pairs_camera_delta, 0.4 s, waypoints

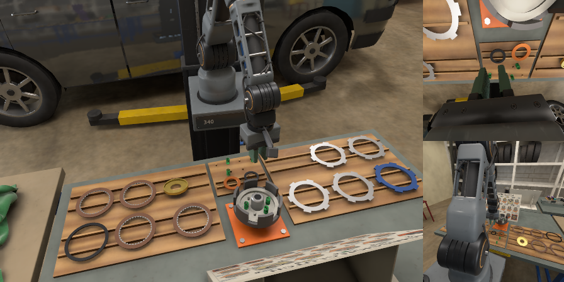R 134 38 818, 5 77 63, -94 25 -23, 20. Base. Camera 673, -5 -77 -64

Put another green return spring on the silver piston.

position x=+0 y=-8 z=+120 rotation rx=+0.1 ry=+0.0 rz=+0.0
